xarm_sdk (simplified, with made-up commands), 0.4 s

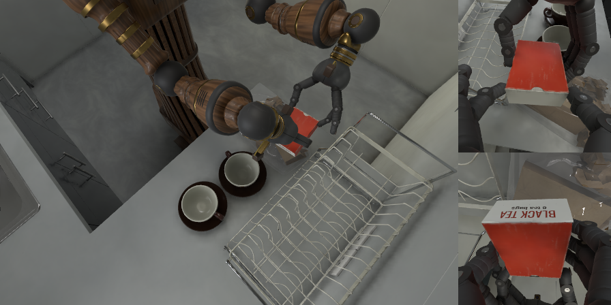R 628 -56 153, 11 53 -84, -98 -6 -17, 76, tips 0 -50 145, 23 44 147, 0 44 147, -23 43 147. L 628 6 177, 12 -76 -64, -99 -9 -7, 75, tips 0 50 145, 23 -83 143, 0 -42 146, -23 -78 145. Camera 756 -363 781, -31 21 -93, 70 71 -7
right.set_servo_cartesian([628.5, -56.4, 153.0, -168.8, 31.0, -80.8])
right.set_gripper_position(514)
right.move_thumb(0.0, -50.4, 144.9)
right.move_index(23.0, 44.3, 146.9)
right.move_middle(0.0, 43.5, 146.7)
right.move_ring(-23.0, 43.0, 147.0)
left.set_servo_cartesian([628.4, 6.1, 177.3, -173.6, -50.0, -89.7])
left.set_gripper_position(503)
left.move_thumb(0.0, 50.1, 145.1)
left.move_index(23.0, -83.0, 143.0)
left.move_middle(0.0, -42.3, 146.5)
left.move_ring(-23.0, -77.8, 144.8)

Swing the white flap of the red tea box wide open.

right.set_servo_cartesian([627.9, -56.3, 152.2, -169.0, 31.0, -80.8])
right.set_gripper_position(414)
right.move_thumb(0.0, -39.6, 144.7)
right.move_index(23.0, 36.7, 146.7)
right.move_middle(0.0, 36.2, 146.4)
right.move_ring(-23.0, 36.7, 146.7)
left.set_servo_cartesian([626.9, 16.0, 178.9, -173.6, -50.0, -89.5])
left.set_gripper_position(403)
left.move_thumb(0.0, 39.9, 145.1)
left.move_index(23.0, -78.4, 144.6)
left.move_middle(0.0, -27.5, 145.0)
left.move_ring(-23.0, -78.3, 144.6)
